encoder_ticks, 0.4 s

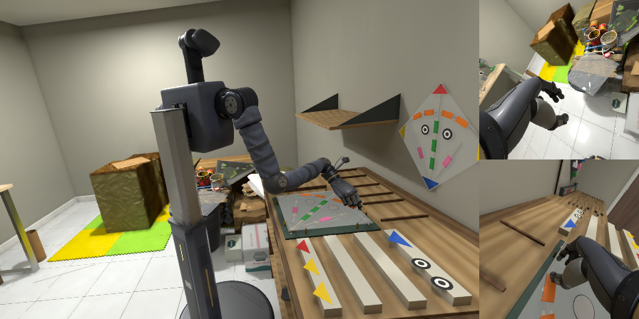R joints 2 18 7 86 -31 -95 123, 399 -530 899, 22 -31 -92, -60 -79 12, 16, tips 15 25 124, 15 69 126, 7 44 74, -10 41 66, -21 39 60. L joints 69 77 -83 122 53 -108 134, 400 440 1109, 0 0 -100, 0 -100 0, 33, tips 15 -23 125, 24 -71 126, 6 -71 125, -10 -40 66, -21 -39 59. Torso joints 887. Base. Camera -591 -859 1427, 67 69 -27, 69 -72 -11
2073,2255,2128,3027,1700,964,3447,16,15,25,124,15,69,126,7,44,74,-10,41,66,-21,39,60,2835,2922,1100,3440,2647,822,3575,33,15,-23,125,24,-71,126,6,-71,125,-10,-40,66,-21,-39,59,887,0,0,2048

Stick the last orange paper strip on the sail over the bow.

2072,2256,2130,3014,1703,976,3451,16,15,25,125,15,69,125,7,44,74,-10,41,65,-21,39,59,2835,2920,1100,3441,2647,819,3577,33,15,-23,125,24,-70,126,6,-70,125,-10,-40,66,-21,-39,59,887,0,0,2048
